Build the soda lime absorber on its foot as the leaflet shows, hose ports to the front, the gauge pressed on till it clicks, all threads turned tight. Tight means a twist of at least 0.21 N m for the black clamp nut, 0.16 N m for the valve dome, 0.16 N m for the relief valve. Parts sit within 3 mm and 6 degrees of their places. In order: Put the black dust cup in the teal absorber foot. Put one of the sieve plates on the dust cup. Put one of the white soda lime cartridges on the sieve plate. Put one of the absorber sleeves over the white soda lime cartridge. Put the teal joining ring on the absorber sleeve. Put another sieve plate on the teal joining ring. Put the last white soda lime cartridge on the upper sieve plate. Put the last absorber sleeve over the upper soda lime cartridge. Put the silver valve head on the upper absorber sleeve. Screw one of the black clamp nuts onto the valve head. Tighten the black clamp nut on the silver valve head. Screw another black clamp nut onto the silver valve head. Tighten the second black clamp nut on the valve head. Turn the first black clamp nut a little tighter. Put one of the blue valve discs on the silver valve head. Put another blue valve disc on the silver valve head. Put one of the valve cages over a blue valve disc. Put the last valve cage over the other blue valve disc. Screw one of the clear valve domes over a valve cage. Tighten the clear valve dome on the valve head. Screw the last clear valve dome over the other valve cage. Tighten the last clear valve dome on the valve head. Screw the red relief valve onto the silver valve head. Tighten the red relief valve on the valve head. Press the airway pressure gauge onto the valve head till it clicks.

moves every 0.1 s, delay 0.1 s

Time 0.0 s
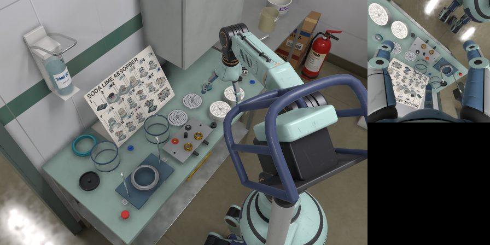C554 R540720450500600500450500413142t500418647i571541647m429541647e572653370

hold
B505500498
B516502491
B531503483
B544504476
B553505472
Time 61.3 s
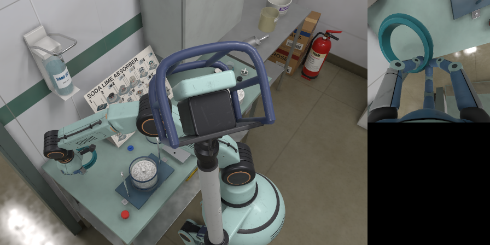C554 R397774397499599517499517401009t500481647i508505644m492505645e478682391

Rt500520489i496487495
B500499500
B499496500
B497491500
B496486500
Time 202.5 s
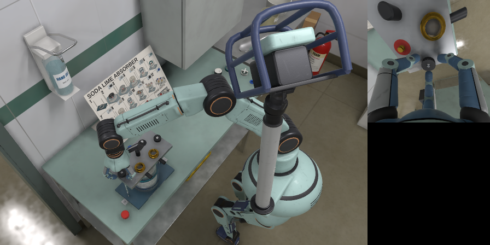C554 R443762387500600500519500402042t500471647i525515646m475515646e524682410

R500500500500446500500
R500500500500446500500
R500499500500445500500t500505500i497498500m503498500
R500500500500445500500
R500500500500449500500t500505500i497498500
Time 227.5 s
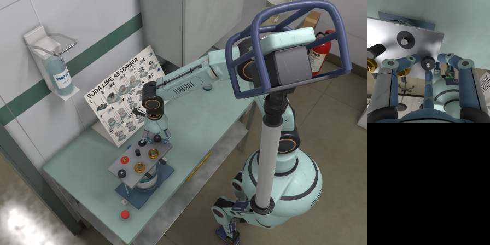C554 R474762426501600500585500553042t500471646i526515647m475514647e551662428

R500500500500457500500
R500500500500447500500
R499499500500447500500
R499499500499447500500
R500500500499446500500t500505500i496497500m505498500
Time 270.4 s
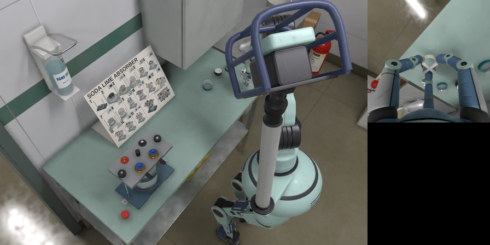C554 R584795532501600501408501540034t500477646i523514646m478513646e580670472

R464485461
R465484461
R465484461
R465483462499500501500
R465483462
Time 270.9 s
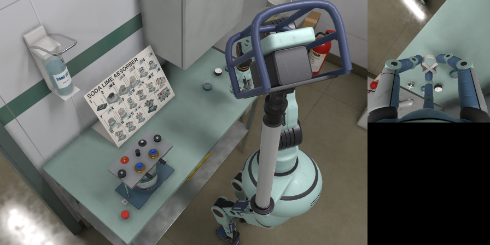C554 R564787510501600501408501540034t500477646i523514646m478513646e574660452

R465484462
R465484462
R464484462
R464485461
R464485461
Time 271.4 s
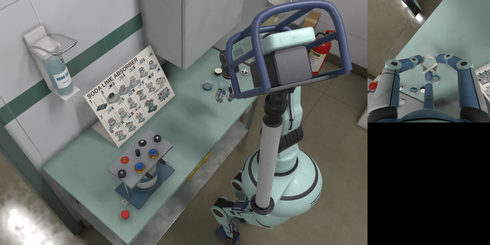C554 R545778489501600501408501540034t500477646i523514646m478513646e576655435

R464485461
R464485461499499501500
R463485461
R463485461
R464485462
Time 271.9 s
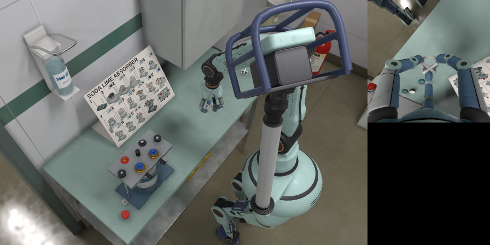C554 R526770468501600501408500539034t500477646i523514646m478513646e580653428

R464483461
R464483462
R464484462
R464484462
R463484461
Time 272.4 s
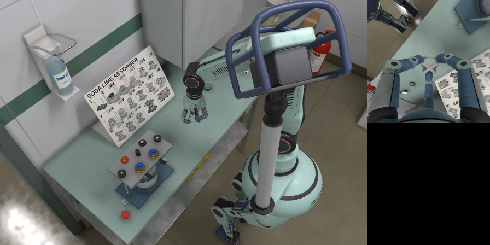C554 R507761447501600501408500539034t500477646i523514646m478513646e578654429

R463485460
R463486460
R463488460
R463489461
R464490462t500502499m504498498
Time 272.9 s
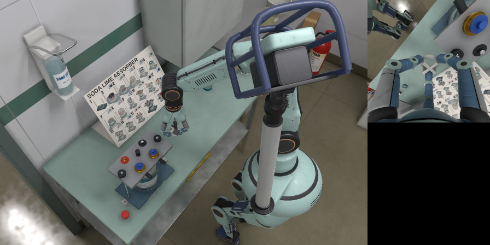C554 R487753426501600501408500539034t500477646i523514646m478513646e566656428

R466492463
R471496469
R477500475
R484504482
R490506488
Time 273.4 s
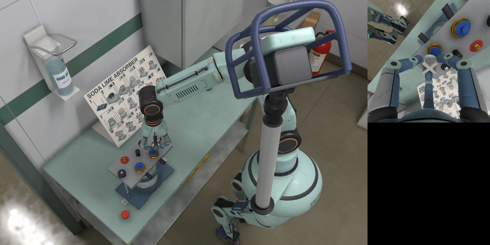C554 R473752410501600501408500539034t500476646i523514646m478513646e553661423

R495505494
hold
hold
hold
R500500501499499500500
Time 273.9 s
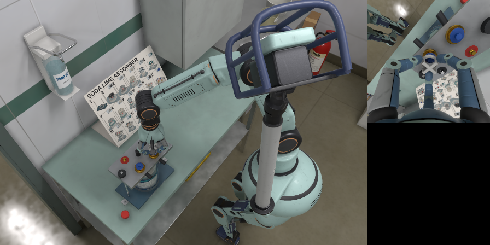C554 R472753409500600500408500539034t500476646i523514646m478513646e551662423

R499502501500498500500
R499504501501497501500
R499505501
R500506501
R500506500
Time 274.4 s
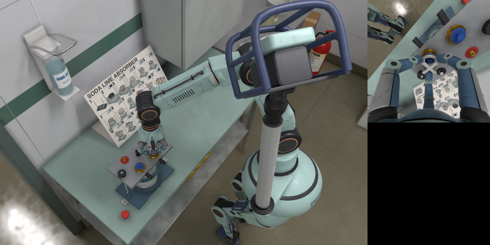C554 R471755409500600500407499536034t500476646i523514646m478513646e551662423

R500506500
R500506500
R500505500i496497498m503499499
R500505500
R500506500
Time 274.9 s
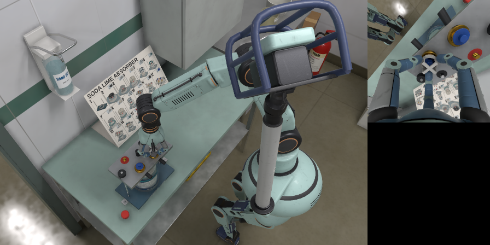C554 R471758409500600500407499536034t500476646i523513646m478513646e550662423

R500505500
R500503500
R500502500
R500502500
R500502500
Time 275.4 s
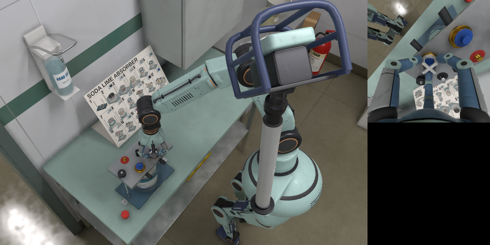C554 R471760409500600500407499536034t500476646i523513646m478513646e549663423

R500502500
R500502500
hold
R500500500t500502500m503498499
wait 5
Ri497499499m502498499
Rt500501500i499499500m501499500
Rt500499500i501500500m500501500
Rt500497500i502501500m498501500
Rt500495500i504502500m496502500
